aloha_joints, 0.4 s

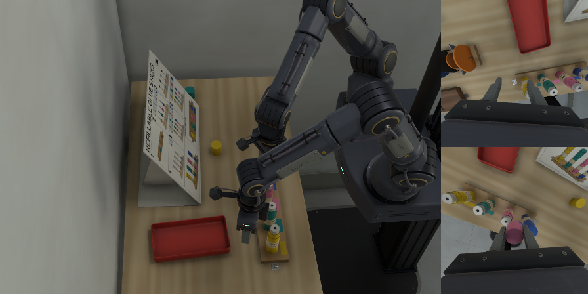R joints -38 50 5 87 -22 58 28, 416 95 176, 0 0 -100, 46 -89 0, 35. L joints -10 32 -25 92 -8 55 -23, 492 299 182, 0 0 -100, -29 -96 0, 55. Torso joints 557. Base. Camera 636 1059 1430, -6 -64 -77, -100 7 1
[-0.172, 0.560, -0.429, 1.608, -0.147, 0.953, -0.400, 0.50, -0.661, 0.880, 0.087, 1.523, -0.387, 1.019, 0.495, 0.32, 0.557, 0.000, 0.000, 0.000]

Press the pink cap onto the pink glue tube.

[-0.172, 0.560, -0.429, 1.608, -0.147, 0.953, -0.400, 0.50, -0.691, 0.945, 0.091, 1.491, -0.398, 0.992, 0.505, 0.23, 0.557, 0.000, 0.000, 0.001]
